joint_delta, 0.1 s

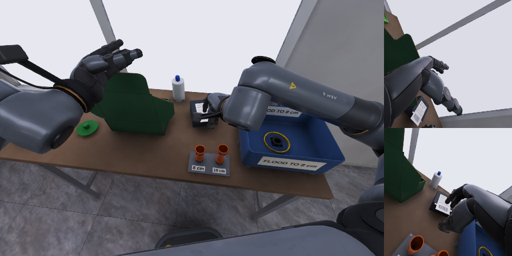R joints 41 68 -31 138 -136 85 -104, 463 -109 189, 19 13 -97, 98 -11 17, 52, tips 17 13 123, 27 81 125, 6 81 124, -13 40 67. L joints 14 57 6 144 -142 52 -37, 493 90 406, 52 -85 14, -84 -47 26, 96, tips 17 13 122, 29 -106 123, 6 -107 125, -18 -107 121. Torso joints 581. Base. Camera 125 -10 570, 62 -8 -78, -13 -99 0

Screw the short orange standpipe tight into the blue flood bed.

R542449443505519561466500t499500500i500500500m500500500r500500501 L500500500500500499500500 B500500500
